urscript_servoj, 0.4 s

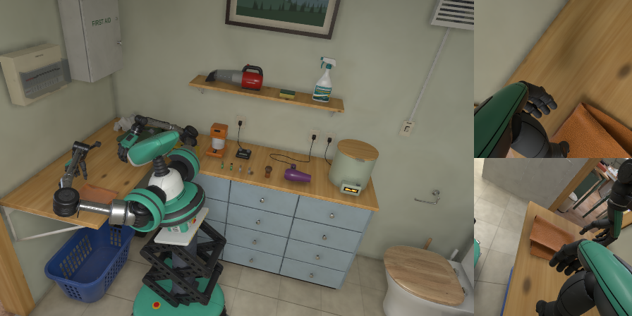R joints 114 75 -65 125 124 -80 -18, 387 -169 1024, 0 0 -100, 26 96 0, 56, tips 15 12 124, 21 82 125, 4 82 125, -13 83 121, -28 85 110. L joints 122 32 -86 97 84 -82 51, 558 30 977, -14 3 -99, -95 27 15, 52, tips 15 -13 124, 21 -81 125, 4 -80 125, -13 -82 122, -27 -83 109. Torso joints 137. Base. Camera -540 1129 2011, 20 -83 -52, -95 -30 10
servoj([1.9891, 1.3144, -1.1306, 2.1764, 2.1655, -1.4008, -0.3160]) # right
rq_move(107) # right
set_thumb([0.015, 0.012, 0.124]) # right
set_index([0.021, 0.082, 0.125]) # right
set_middle([0.004, 0.082, 0.125]) # right
set_ring([-0.013, 0.083, 0.121]) # right
set_little([-0.028, 0.085, 0.110]) # right
servoj([2.1272, 0.5595, -1.4969, 1.6949, 1.4611, -1.4327, 0.8886]) # left
rq_move(116) # left
set_thumb([0.015, -0.013, 0.124]) # left
set_index([0.021, -0.081, 0.125]) # left
set_middle([0.004, -0.080, 0.125]) # left
set_ring([-0.013, -0.082, 0.122]) # left
set_little([-0.027, -0.083, 0.109]) # left
set_torso([0.137])
set_base([0.000, 0.000, 0.0000])

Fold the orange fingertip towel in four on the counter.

servoj([1.9853, 1.3149, -1.1336, 2.1764, 2.1633, -1.3980, -0.3186]) # right
rq_move(106) # right
set_thumb([0.015, 0.011, 0.124]) # right
set_index([0.021, 0.083, 0.125]) # right
servoj([2.1038, 0.5240, -1.5562, 1.6531, 1.4299, -1.5157, 1.1396]) # left
rq_move(117) # left
set_torso([0.138])
set_base([0.000, 0.000, -0.0001])
